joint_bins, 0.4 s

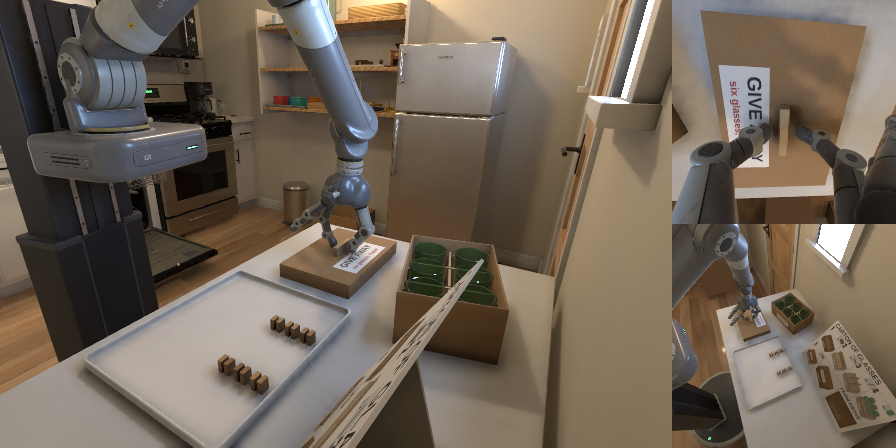R joints 9 52 39 113 -62 43 -116, 485 200 61, -7 1 -100, -98 20 7, 29, tips 0 -27 175, 30 125 157, 0 25 178, -30 124 157. Torso joints 863. Base. Camera 729 -565 421, -30 88 -36, 94 33 1

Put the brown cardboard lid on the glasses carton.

128 128 128 128 128 128 128 35 128 131 128 128 128 128 128 124 128 128 128 128 128 128 128 128
